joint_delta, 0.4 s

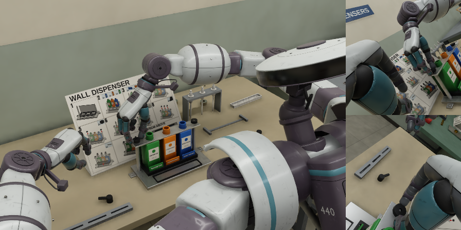R joints 124 13 -83 96 103 -63 -20, 610 256 958, -1 -1 -100, -20 98 -1, 10, tips 21 37 154, 24 79 155, 9 54 93. L joints 121 116 -87 125 154 -38 -69, 505 451 1013, 42 -41 -81, -58 57 -58, 4, tips 21 -41 153, 24 -76 155, 8 -54 93. Torso joints 317. Base. Camera -383 575 1671, 77 -36 -52, -43 -90 -2

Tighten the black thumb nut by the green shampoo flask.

R557526442606272550970490t501512497i502487496m500499496 L499500502500499500502501t500499500i500500500m500500500 T499 B500500500
